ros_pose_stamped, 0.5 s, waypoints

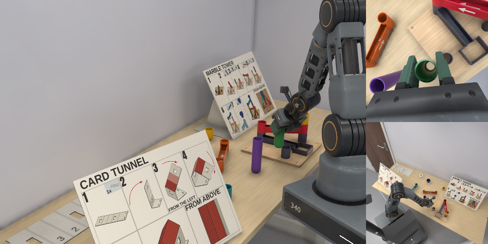R -73 -384 139, -9 -64 -76, -99 14 0, 32. Base. Camera 1011 681 765, -50 -78 -38, -84 54 0
pose: {position: {x: -0.0728, y: -0.3844, z: 0.1393}, orientation: {x: 0.616, y: -0.708, z: 0.227, w: 0.261}}
gripper: {position: 0.0324}
base: {forward: 0.0000, left: 0.0000, turn_left: 0.000}

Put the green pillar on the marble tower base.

pose: {position: {x: -0.1181, y: -0.3900, z: 0.1328}, orientation: {x: 0.615, y: -0.708, z: 0.226, w: 0.261}}
gripper: {position: 0.0002}
base: {forward: 0.0000, left: 0.0000, turn_left: 0.001}
